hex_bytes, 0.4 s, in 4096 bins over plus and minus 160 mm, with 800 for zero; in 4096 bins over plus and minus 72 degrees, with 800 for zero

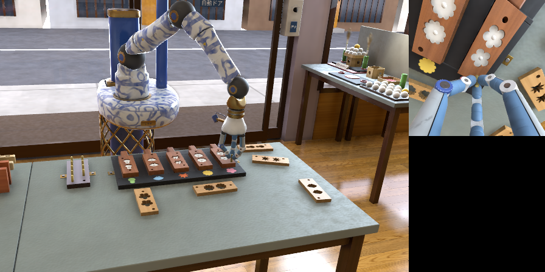R 130 604 1328, -1 100 1, 95 1 30, 6, tips 0 -10 146, 9 5 146, -10 6 146. Base. Camera 664, 2 37 93, 100 -5 0

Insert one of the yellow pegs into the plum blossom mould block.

7FD8037AF8007F6800EFD8007DA80480D80A7FE7E780A801800800800
